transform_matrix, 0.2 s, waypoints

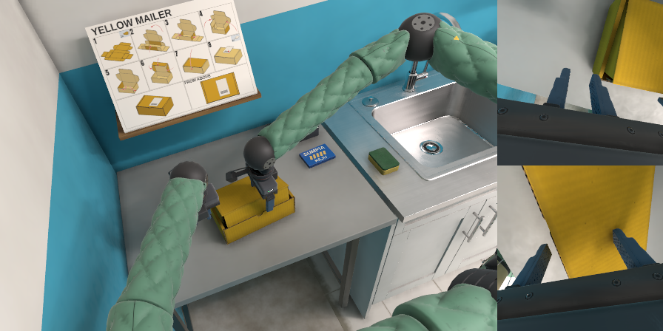R 693 313 110, 16 -2 -99, 98 -11 16, 90. L 691 511 160, 22 -2 -97, -10 -99 0, 29. Base. Camera 70 628 956, 64 -30 -71, -52 -84 -12
right matrix: 0.108 0.981 0.161 0.693 0.994 -0.107 -0.015 0.313 0.002 0.161 -0.987 0.110; gripper: 0.090
left matrix: 0.970 -0.103 0.222 0.691 -0.100 -0.995 -0.025 0.511 0.223 0.002 -0.975 0.160; gripper: 0.029
base: 0.000 0.000 0.000

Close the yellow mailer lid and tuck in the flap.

right matrix: 0.109 0.994 0.012 0.684 0.994 -0.109 -0.003 0.313 -0.002 0.012 -1.000 0.097
left matrix: 0.994 -0.109 -0.003 0.703 -0.109 -0.994 0.002 0.508 -0.003 -0.002 -1.000 0.163
